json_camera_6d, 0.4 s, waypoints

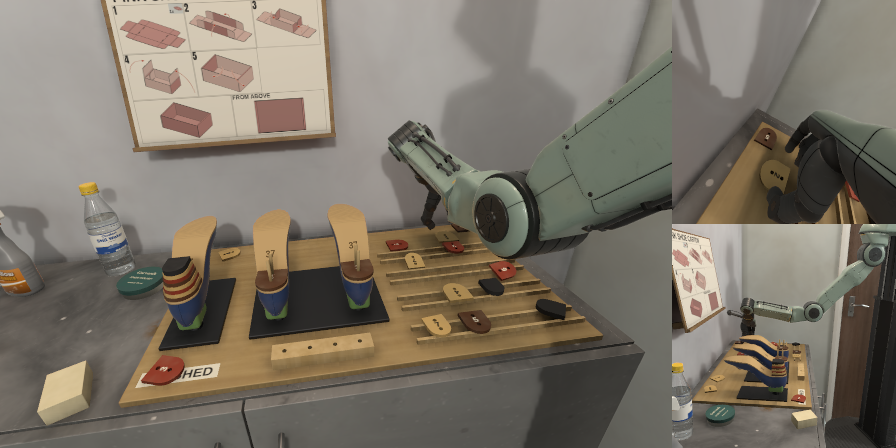R 283 1 823, 4 84 55, 100 -7 4, 40, tips 20 16 140, 20 97 142, 8 52 89, -14 49 80. Base. Camera 423, -5 -90 -43
{"arm": {"position": [0.283, 0.001, 0.823], "rotation": [-0.069, -0.545, 0.836, 0.997, -0.072, 0.035], "gripper": 0.040, "thumb": [0.020, 0.016, 0.140], "index": [0.020, 0.097, 0.142], "middle": [0.008, 0.052, 0.089], "ring": [-0.014, 0.049, 0.080]}, "base": [0.000, 0.000, 0.000]}

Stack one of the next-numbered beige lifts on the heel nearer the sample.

{"arm": {"position": [0.286, 0.011, 0.830], "rotation": [-0.057, -0.550, 0.833, 0.997, -0.068, 0.023], "gripper": 0.040, "thumb": [0.020, 0.016, 0.140], "index": [0.020, 0.096, 0.142], "middle": [0.008, 0.052, 0.089], "ring": [-0.014, 0.049, 0.080]}, "base": [0.000, 0.000, 0.000]}
